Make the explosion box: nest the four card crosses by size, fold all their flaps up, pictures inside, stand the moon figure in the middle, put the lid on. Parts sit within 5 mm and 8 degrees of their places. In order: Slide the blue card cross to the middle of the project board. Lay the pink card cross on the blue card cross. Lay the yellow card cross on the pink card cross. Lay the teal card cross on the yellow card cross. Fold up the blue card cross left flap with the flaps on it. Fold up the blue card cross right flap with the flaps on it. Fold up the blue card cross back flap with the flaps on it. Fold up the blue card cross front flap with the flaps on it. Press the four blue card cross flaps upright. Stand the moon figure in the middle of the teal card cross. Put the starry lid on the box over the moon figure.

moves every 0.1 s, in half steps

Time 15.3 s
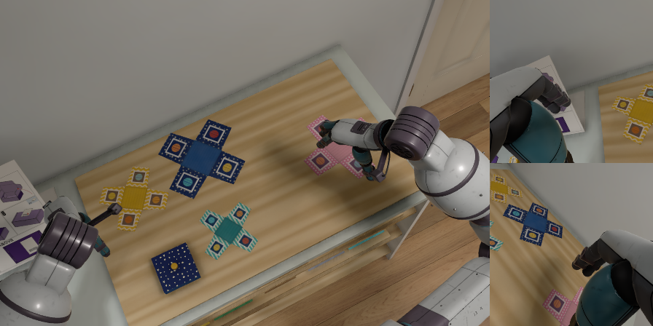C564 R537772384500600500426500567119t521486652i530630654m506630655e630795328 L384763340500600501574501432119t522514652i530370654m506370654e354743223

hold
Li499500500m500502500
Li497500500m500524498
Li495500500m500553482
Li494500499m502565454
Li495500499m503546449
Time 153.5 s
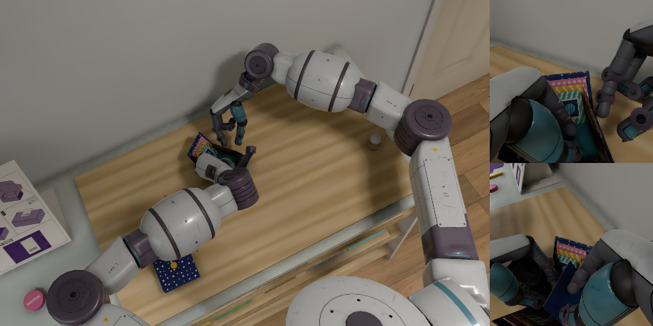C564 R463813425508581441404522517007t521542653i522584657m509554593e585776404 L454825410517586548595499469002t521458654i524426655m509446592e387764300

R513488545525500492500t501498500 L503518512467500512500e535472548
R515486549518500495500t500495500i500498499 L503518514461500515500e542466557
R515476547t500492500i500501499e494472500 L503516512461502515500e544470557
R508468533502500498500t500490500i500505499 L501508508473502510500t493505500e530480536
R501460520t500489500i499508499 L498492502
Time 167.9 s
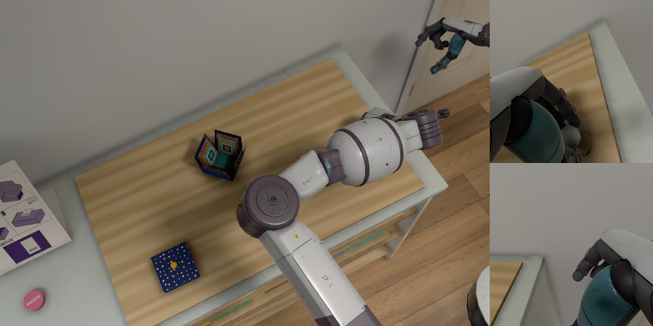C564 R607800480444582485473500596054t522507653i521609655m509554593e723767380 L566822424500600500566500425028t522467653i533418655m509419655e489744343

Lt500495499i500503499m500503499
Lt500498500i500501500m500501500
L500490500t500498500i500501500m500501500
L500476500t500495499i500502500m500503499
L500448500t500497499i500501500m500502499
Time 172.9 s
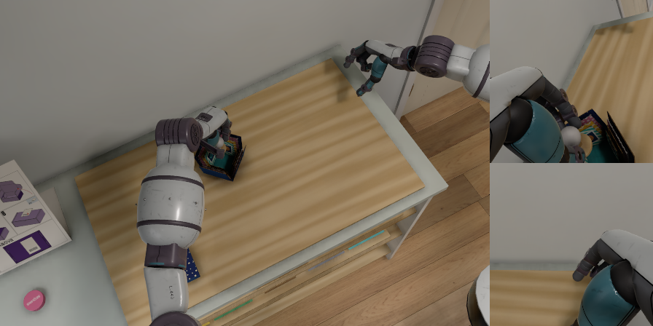C564 R553800464445582485473500596054t522507653i522609655m509554593e693760393 L454798413500600500467500405024t522465653i534420654m509421655e443758278

L498538500
L496576502
L496594502e496526496
L498580502500502500500
L500554500
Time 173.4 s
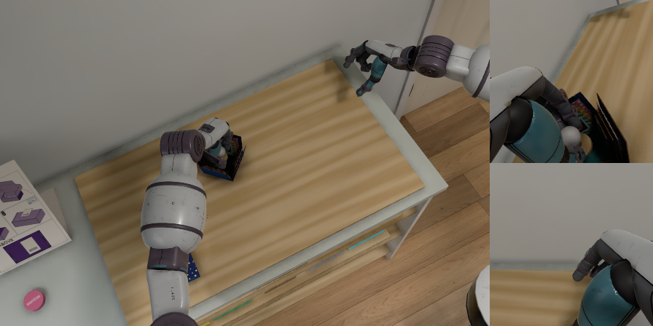C564 R553800464445582485473500596054t522507653i522609655m509554593e693760393 L453814413500600500467500406024t522464653i534420654m509421655e442763277

L500536498
L500520498
L500516498t500499500
L500508500t500499500m500501500
Lt500501500m500499500
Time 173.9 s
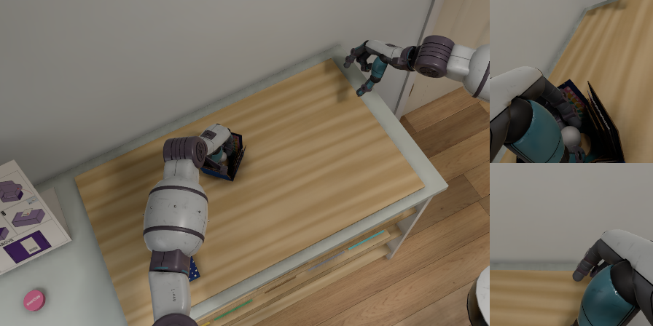C564 R553800464445582485473500596054t522507653i521609655m509554593e693760393 L453820413500600500467500406024t522465654i534420654m509421655e442765277

Li500499500
Lt500501500i500498500m500498500
Lt500502500i500498500
Lt500504500i500496500m500497500
Lt500504500m500496500
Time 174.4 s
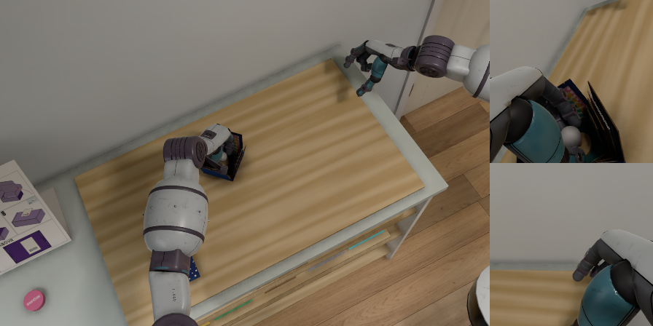C564 R553800464445582485473500596054t522507653i521609655m509554593e693760393 L453820413500600500467500406029t522467654i534418654m509418655e442765277

hold
hold
hold
hold
L500498500
L500490500
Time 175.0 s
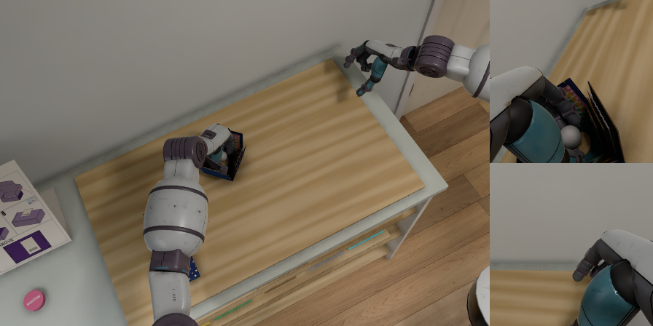C564 R553800464445582485473500596054t522507653i521609655m509554593e693760393 L453820413500600500467500406034t521470654i534415654m509415655e442765277

L500476500m500499500
L500452500
L500430500e502474502
L500410500e504464506
L500406502e506468506
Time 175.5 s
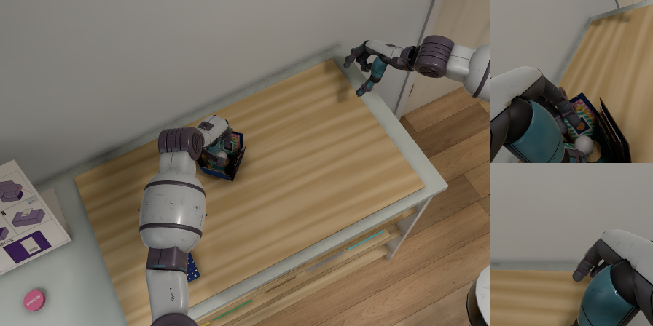C564 R553800464445582485473500596054t522507653i521609655m509554593e693760393 L453809413500600500467500406035t521470654i534415654m509414655e442760277

L502438502i500499500m500500499e504480504
L500480500
R498500500
hold
hold
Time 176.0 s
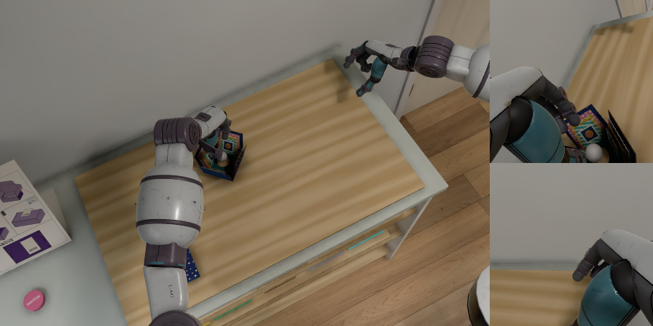C564 R553800464445582485473500596054t522507653i522609655m509554593e693760393 L453798413500600500467500406035t521470654i534415655m509414654e443758278

hold
L502498500
hold
hold
hold
B500500504
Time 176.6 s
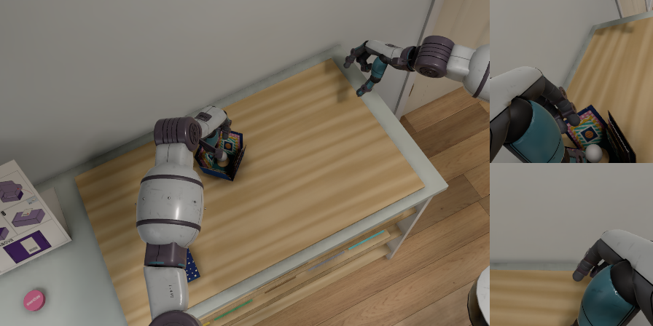C564 R553800464445582485473500596054t522507653i522609655m509554593e693760393 L453798413500600500467500406035t521470654i534415655m509414654e443758278

B500500516
B499500534
B499500550
B499500561
B499501567
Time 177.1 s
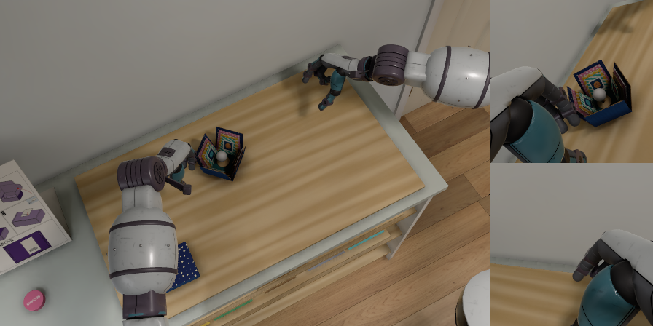C564 R518800451448582476458500591054t522507653i521609655m509554593e672760402 L428798385500600500482500402035t521470654i534414655m509414654e439758255

B499501567
B499500561
B499500550
B499500536
B499500518
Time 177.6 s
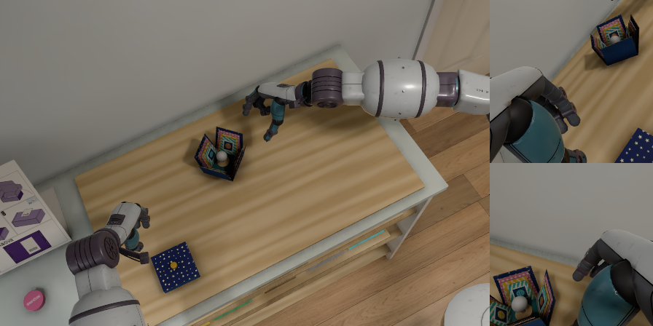C564 R482800429453582467443500582054t522507653i522609655m509554593e637760409 L405798348500600501500501400035t521470654i534414655m509414654e440758218

hold
hold
hold
hold
hold
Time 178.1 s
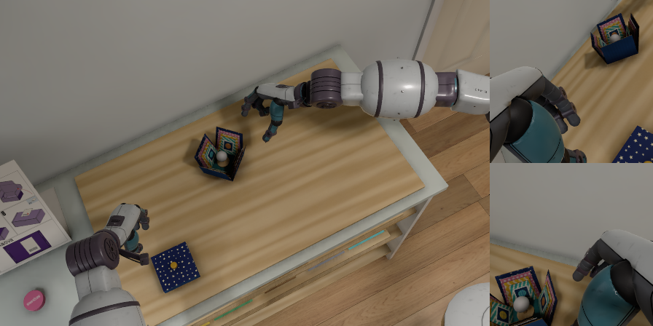C564 R481800429453582467442500582054t522507653i522609655m509554593e637760409 L405798347500600500501500400035t521470654i534414655m509414654e440758216

L523522481500484500500t500502499i500498500m500498500
L548542467500468500500t500505499i500494500m500494500
L559552458500460500500t500509500i500491500m500491500
L557548458500460500500t500511500i500490500m500490500
L557552458500460500500t500511500i500490500m500490500
